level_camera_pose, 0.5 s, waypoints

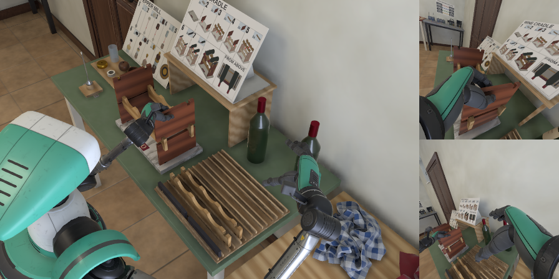R 165 773 683, -52 53 67, 54 -40 74, 96, tips 15 -12 123, 21 106 124, 4 106 125, -13 107 122, -28 104 102. L -149 1000 1120, 66 56 50, 52 14 -84, 7, tips 15 -33 124, 21 -57 125, 4 -54 125, -13 -52 122, -28 -53 110. Base. Camera 2087, 0 71 70, 100 0 0
R541693421448553567554460574096t500500500i500500500m500500500r500500500l500500500 L463750530566556550552514416007t500500500i500500500m500500500r500500500l500500500 B500500500

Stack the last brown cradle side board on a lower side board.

L463753530566556550552514416000t501484495i499509497m500504498r500501500
